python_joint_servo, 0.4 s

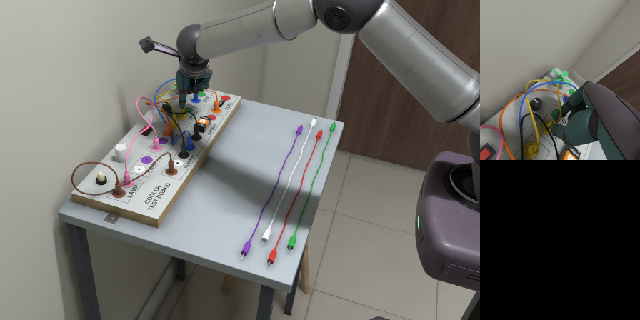R joints -3 58 -21 65 -22 40 87, 718 -178 892, 13 4 -99, 26 -96 0, 0, tips 15 37 124, 16 55 126, 6 44 74, -10 40 66, -22 39 59. Torso joints 669. Base. Camera 288 787 1534, 22 -76 -61, -94 -32 7
arm.servo_j([-0.054, 1.013, -0.364, 1.133, -0.381, 0.704, 1.512])
arm.gripper.move(0.000)
arm.move_thumb(0.015, 0.037, 0.124)
arm.move_index(0.016, 0.055, 0.126)
arm.move_middle(0.006, 0.044, 0.074)
arm.move_ring(-0.010, 0.040, 0.066)
arm.move_little(-0.022, 0.039, 0.059)
torso.move(0.669)
base.move(0.000, 0.000, 0.000)

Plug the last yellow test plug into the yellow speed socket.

arm.servo_j([-0.055, 1.027, -0.366, 1.132, -0.380, 0.694, 1.520])
arm.move_thumb(0.016, 0.049, 0.121)
arm.move_index(0.019, 0.042, 0.122)
arm.move_middle(0.006, 0.044, 0.071)
arm.move_ring(-0.010, 0.040, 0.063)
arm.move_little(-0.021, 0.039, 0.057)
